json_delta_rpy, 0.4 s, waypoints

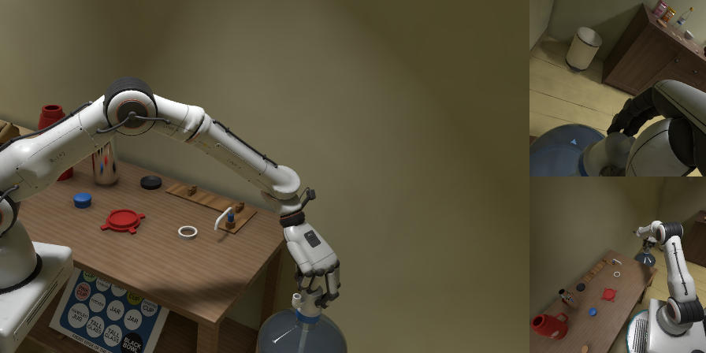R 246 -712 48, 0 -1 -100, -64 -77 0, 44, tips 20 35 176, 34 99 178, 8 100 178, -15 60 80, -31 59 72. Base. Camera -750 -604 877, 89 4 -46, 10 -99 10

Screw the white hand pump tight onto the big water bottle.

{"arm": {"position": {"x": 0.3, "y": 2.7, "z": -1.1}, "rotation": {"roll": 0.4, "pitch": 0.0, "yaw": -10.7}, "grip": 0.21, "thumb": {"thumb_x": 7.7, "thumb_y": 45.1, "thumb_z": -17.0}, "index": {"index_x": -4.1, "index_y": -27.6, "index_z": -8.2}, "middle": {"middle_x": -0.7, "middle_y": -25.1, "middle_z": -9.9}, "ring": {"ring_x": 0.0, "ring_y": 1.0, "ring_z": -1.0}, "little": {"little_x": 0.6, "little_y": 0.0, "little_z": -0.2}}, "base": {"forward": 0.1, "left": -0.1, "turn_left": 0.0}}
